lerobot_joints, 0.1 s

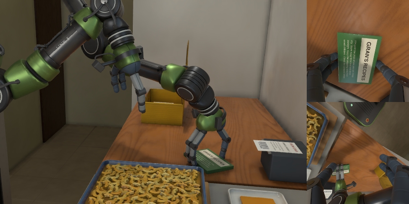R joints -18 -1 133 -20 -110 -116, 432 -101 205, 4 36 -93, -62 74 25, 102, tips 0 -60 145, 12 59 147, -12 59 147. L joints -30 37 45 -38 -65 -109, 655 -35 16, 0 0 -100, 86 50 0, 87, tips 0 51 145, 12 -53 146, -12 -53 146. Torso joints 641. Base. Camera 570 -924 419, -9 96 -26, 99 10 3
{"right_j1.pos": -17.5, "right_j2.pos": -0.7, "right_j3.pos": 133.4, "right_j4.pos": -20.1, "right_j5.pos": -109.6, "right_j6.pos": -116.1, "right_grip.pos": 81, "right_thumb_x.pos": 0.0, "right_thumb_y.pos": -60.3, "right_thumb_z.pos": 145.5, "right_index_x.pos": 11.5, "right_index_y.pos": 59.2, "right_index_z.pos": 146.8, "right_middle_x.pos": -11.5, "right_middle_y.pos": 59.2, "right_middle_z.pos": 147.0, "left_j1.pos": -29.6, "left_j2.pos": 36.9, "left_j3.pos": 45.1, "left_j4.pos": -37.9, "left_j5.pos": -64.6, "left_j6.pos": -108.8, "left_grip.pos": 69, "left_thumb_x.pos": 0.0, "left_thumb_y.pos": 50.6, "left_thumb_z.pos": 145.4, "left_index_x.pos": 11.5, "left_index_y.pos": -53.2, "left_index_z.pos": 146.5, "left_middle_x.pos": -11.5, "left_middle_y.pos": -53.2, "left_middle_z.pos": 146.5, "t1.pos": 641.3, "forward.pos": 0.0, "left.pos": 0.0, "turn_left.pos": 0.0}

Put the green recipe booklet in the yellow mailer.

{"right_j1.pos": -17.5, "right_j2.pos": -0.7, "right_j3.pos": 133.4, "right_j4.pos": -20.1, "right_j5.pos": -109.6, "right_j6.pos": -116.1, "right_grip.pos": 81, "right_thumb_x.pos": 0.0, "right_thumb_y.pos": -60.6, "right_thumb_z.pos": 145.4, "right_index_x.pos": 11.5, "right_index_y.pos": 58.9, "right_index_z.pos": 146.8, "right_middle_x.pos": -11.5, "right_middle_y.pos": 58.9, "right_middle_z.pos": 147.0, "left_j1.pos": -29.6, "left_j2.pos": 36.6, "left_j3.pos": 46.2, "left_j4.pos": -37.7, "left_j5.pos": -65.2, "left_j6.pos": -109.4, "left_grip.pos": 56, "left_thumb_x.pos": 0.0, "left_thumb_y.pos": 38.6, "left_thumb_z.pos": 145.4, "left_index_x.pos": 11.5, "left_index_y.pos": -45.1, "left_index_z.pos": 147.4, "left_middle_x.pos": -11.5, "left_middle_y.pos": -43.7, "left_middle_z.pos": 147.5, "t1.pos": 641.3, "forward.pos": 0.0, "left.pos": -0.1, "turn_left.pos": 0.0}
